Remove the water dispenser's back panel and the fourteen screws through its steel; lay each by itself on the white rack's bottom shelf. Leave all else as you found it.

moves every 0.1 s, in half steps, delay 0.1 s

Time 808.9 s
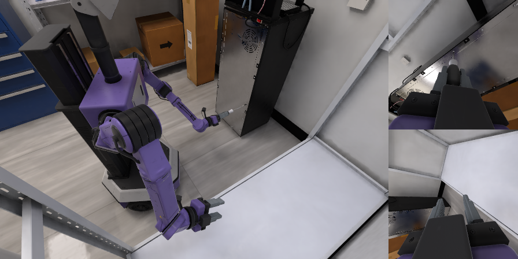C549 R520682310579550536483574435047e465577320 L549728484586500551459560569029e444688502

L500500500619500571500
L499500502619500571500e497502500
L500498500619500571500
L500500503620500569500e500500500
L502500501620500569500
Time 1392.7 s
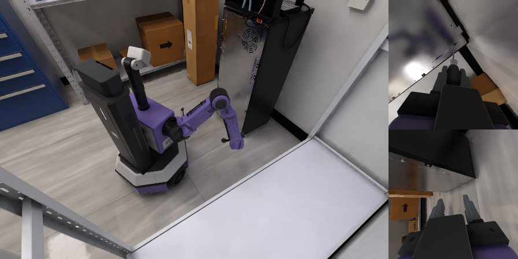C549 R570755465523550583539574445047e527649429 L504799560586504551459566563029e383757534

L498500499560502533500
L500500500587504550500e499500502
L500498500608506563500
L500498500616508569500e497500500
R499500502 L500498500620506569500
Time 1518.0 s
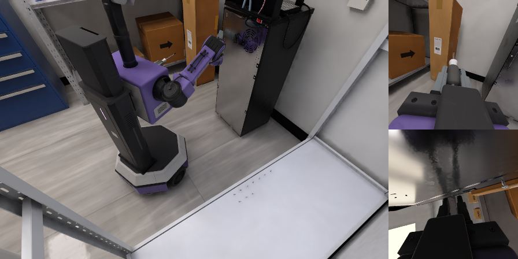C549 R540633585518462591476588542021e519604468 L429687586560500580580505440029e324644541

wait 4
R498500499
R497500498
R495500496
R495500496
hold
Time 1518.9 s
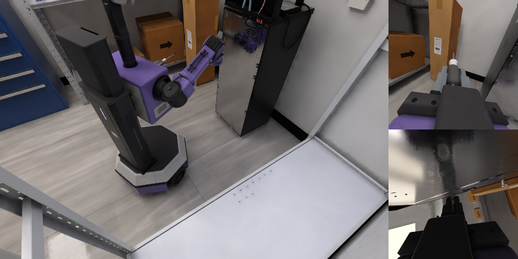C549 R540633584518462591476588542007e519604468 L429687586560500580580505440029e324644541

hold
hold
hold
R486498492
R473500483
R458510462496500499500
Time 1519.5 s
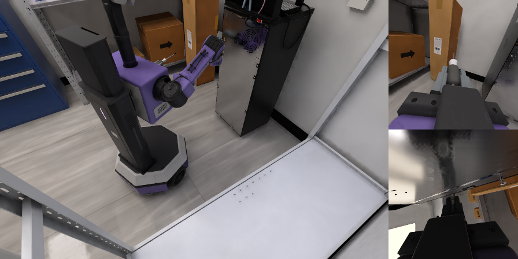C549 R539633584518462591476588542007e519603468 L429687586560500580580505440029e324644541

R454528444493498500500
R474556427484498498500
R500582414478496499500
R521600406471496499500
R530608403468494499500
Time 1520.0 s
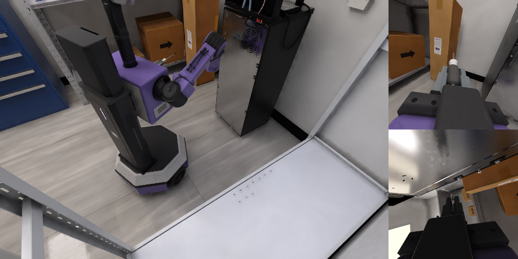C549 R534642571517470594476591533007e520597463 L429687586560500580580505440029e324644541

R532612400468494499500
R535614400467494501500
R535616400467494501500e524504470
R535616400466494500500
R535614400467496498500
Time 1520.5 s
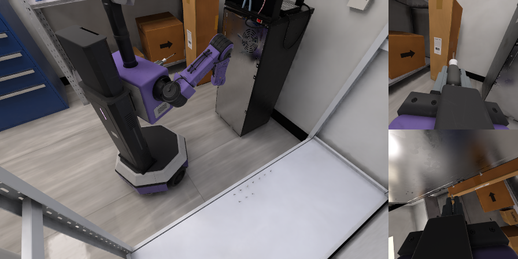C549 R540664552513491599475596512007e526597455 L429687586560500580580505440029e324644541

R535614400467496498500
R534614399468496499500
R533612396467494501500
R530612393466494500500
R529610391466494500500
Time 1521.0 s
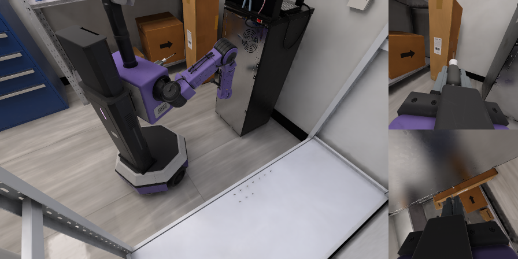C549 R547687532510513599476597489007e531600451 L429687586560500580580505440029e324644541

R526606388467496498500
R523604386467496498500
R521600382466496500500
R518598380466494500500
R516594376466494500500
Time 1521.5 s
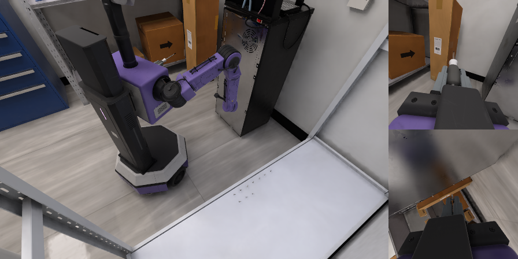C549 R552708509507535593477592467007e535605448 L429687586560500580580505440029e324644541

R512592373466494500500
R509588371466496500500
R507586370464496499500
R504582367464496499500
R502578364464494499500
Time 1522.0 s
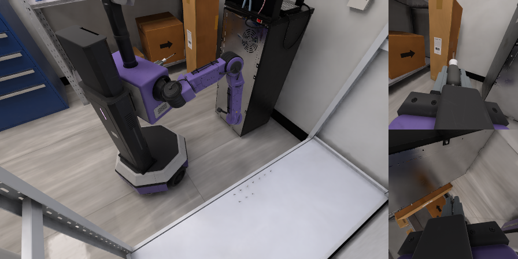C549 R554724487504554584479583448007e538612446 L429687586560500580580505440029e324644541

R497574360466494500500
R496570359467494498500
R492566357467496498500
R488562356467496498500
R486556355466496500500
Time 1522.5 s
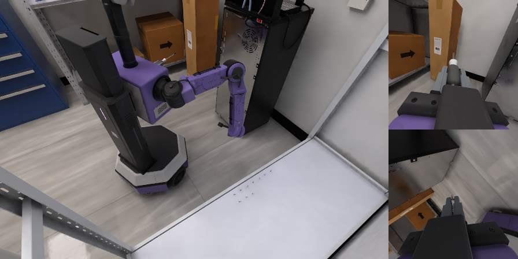C549 R554740456502573568483567428007e541619444 L429687586560500580580505440029e324644541

R483554352466494500500
R481550351466494500500
R479546352467494498500
R477544350468496499500
R477542350468496499500
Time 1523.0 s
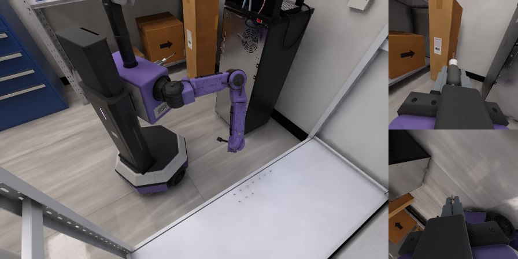C549 R551750427500587550486549414007e543628440 L429687586560500580580505440029e324644541

R475542349468496499500
R475540349467494498500
R475538349467494498500
R475538349467496498500
R475538349467496498500e500554448
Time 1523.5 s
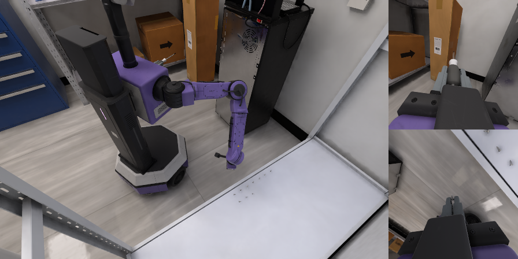C549 R546759397500595530489530405007e545638433 L429687586560500580580505440029e324644541

R475538349466496500500
R475538349467496498500
R476542355468496499500
R480562374473496500500
R485582398478496499500
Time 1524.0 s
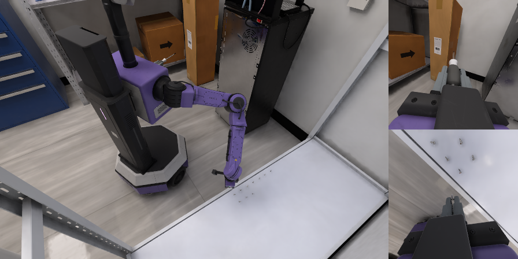C549 R542767368500600509492509401007e544650422 L429687586560500580580505440029e324644541

R491590434486498499500
R496586465
R497572488496500499500
R498558499
R499536502
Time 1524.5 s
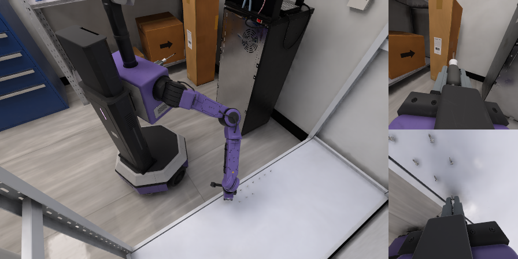C549 R540783357500600501494501400007e538665413 L429687586560500580580505440029e324644541

hold
hold
R500502500
hold
hold
R500500500500500500516
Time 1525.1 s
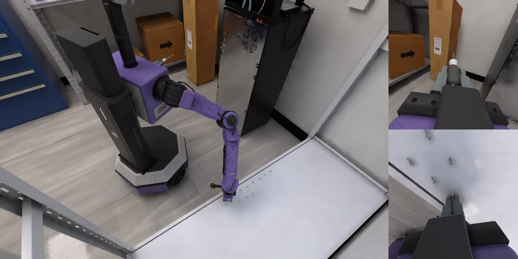C549 R540786357500600500494500400007e536669413 L429687586560500580580505440029e324644541

hold
hold
hold
R502492501
R502454504
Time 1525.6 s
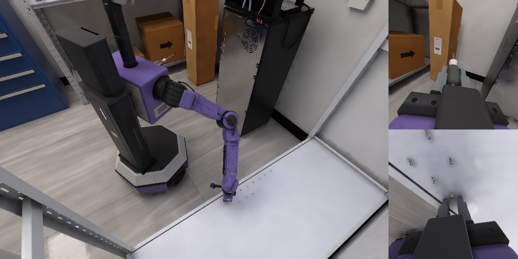C549 R540786357500600500494500400023e536669413 L429687586560500580580505440029e324644541

R502412514503500500500
R505396548510502500500
R511406587518502498500
R516430622526502499500
R520446643530502499500
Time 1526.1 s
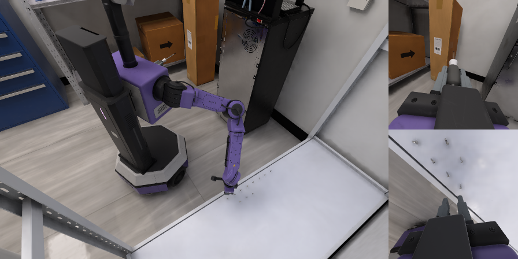C549 R541771365501600506493506400023e543656418 L429687586560500580580505441029e324644541

R521456653533504499500
R523460657534504500500
R523460657534504500500
R523462657534502500500
R523460657534502500500
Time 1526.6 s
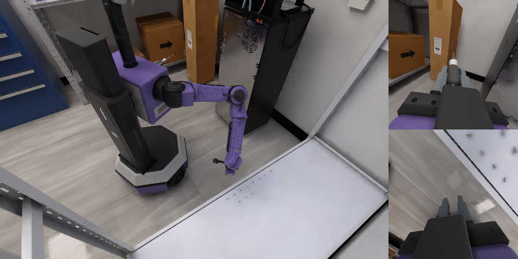C549 R545762395501596527491527404023e545643429 L429687586560500580580505440029e324644541

R523460657533502499500e497446535
R523458657533504499500e497446532
R520458657533504499500e493450530
R518454656534504500500e494450523
R518452653534502500500e492454521
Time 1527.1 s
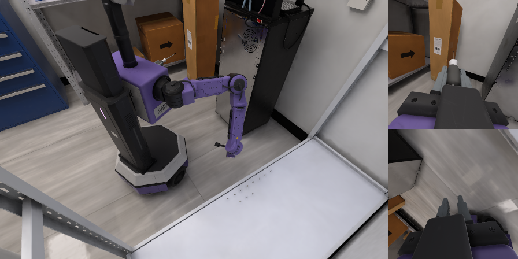C549 R550755426503588547489547412023e544632437 L429687586560500580580505440029e324644541

R516448652536502499500
R515444651534502497500
R510440650534504497500
R509436649533504499500
R505434647534504500500
